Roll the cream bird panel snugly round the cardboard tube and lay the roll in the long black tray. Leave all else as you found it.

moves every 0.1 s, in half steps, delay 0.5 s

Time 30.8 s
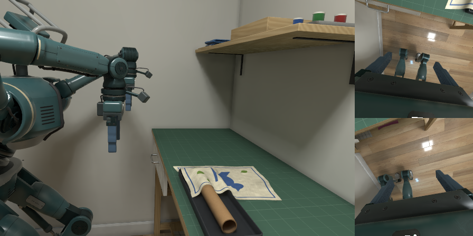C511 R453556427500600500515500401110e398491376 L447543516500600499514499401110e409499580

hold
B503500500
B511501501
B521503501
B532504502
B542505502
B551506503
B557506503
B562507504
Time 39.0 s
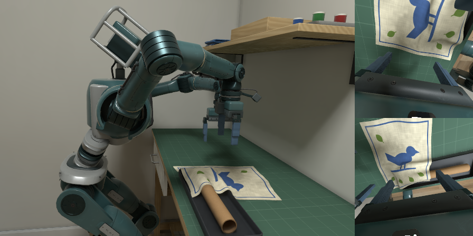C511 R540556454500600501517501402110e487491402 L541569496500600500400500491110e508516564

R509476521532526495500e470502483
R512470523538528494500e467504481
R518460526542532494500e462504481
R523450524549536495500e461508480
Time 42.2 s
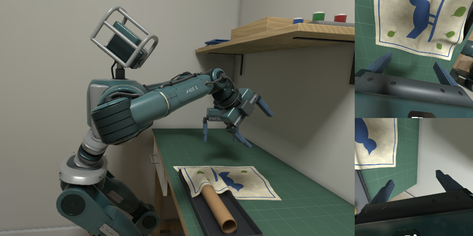C511 R558547436565574518569433527110e467528379 L541569496500600500400500491110e509515564

R441528474488502537500e503506499
R446522474489500533500e501502498
R451516477491498527500e499502497
R458512481492498523500e498504499
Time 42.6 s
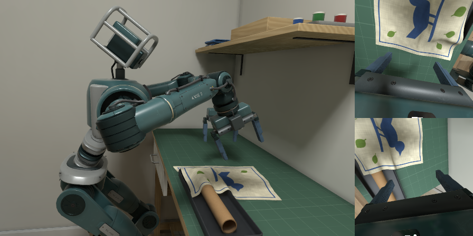C511 R546558431539591513590459513110e468531379 L541569496500600500400500491110e509516564

R468508484494498519500e500504500
R476506489496498516500e502502501
R484502491497500510500e501500498
R490502497e500502500
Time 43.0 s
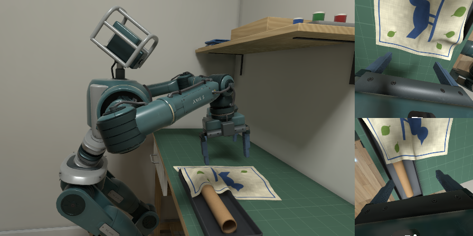C511 R532564425512599504598488515110e468531379 L541569496500600500400500491110e509515564

Re500502500
hold
hold
R501512498500498500489 L501520498500500500486
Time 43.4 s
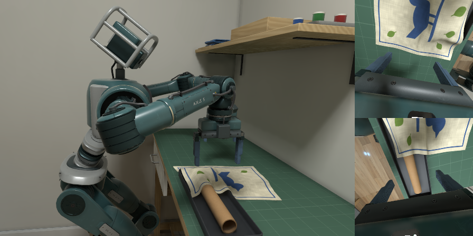C511 R527566422500600500599500516110e468532379 L541569496500600500400500491110e508516564

R501526498500498500471 L503544499500500500462
R500538500 L502564501e507524499
R500546500500500500466 L502574501500498500460
R500546500 L503576499500498500463
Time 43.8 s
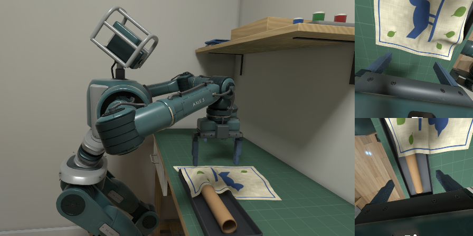C511 R526566422500600500599500516110e468532379 L541569496500600500400500491110e508516564

R501540498 L503572499
R501526498 L502562501
R500512500 L500552500
L500538500
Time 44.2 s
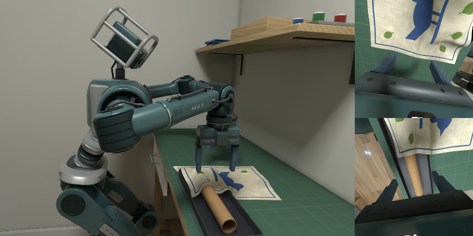C511 R526573422500600500599500517081e466530379 L542581496500600500400500490079e510521564

L500524500
L500512500
hold
hold
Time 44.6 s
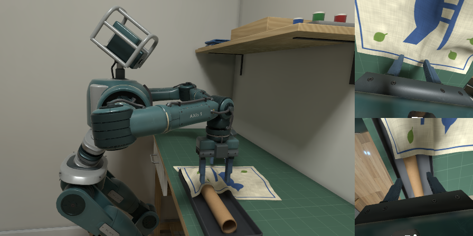C511 R526579422500600500599500517065e465530379 L542595496500600500400500490051e511529564

L500504509
L497504526
L493504544500498500500
L491504557
L490504563500498500500
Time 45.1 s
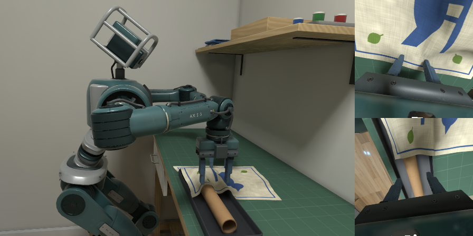C511 R526579422500600500599500517065e465530379 L542598496500600500400500490051e511530564

L491504564500498500500
L490504566500496500500
L490504566
L490504566502498501500
